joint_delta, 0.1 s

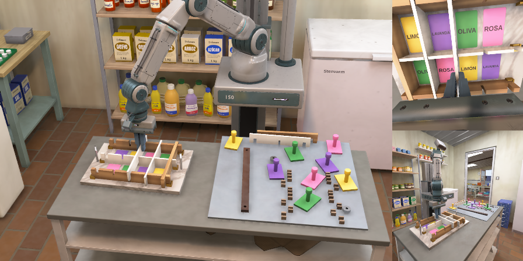R joints 37 48 -3 93 3 39 -39, 495 -351 63, 0 0 -100, -4 -100 0, 5. Torso joints 422. Base. Camera 1835 69 1009, -83 -14 -54, -14 99 -3

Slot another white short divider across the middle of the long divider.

R501506501500500494500496 B500500500
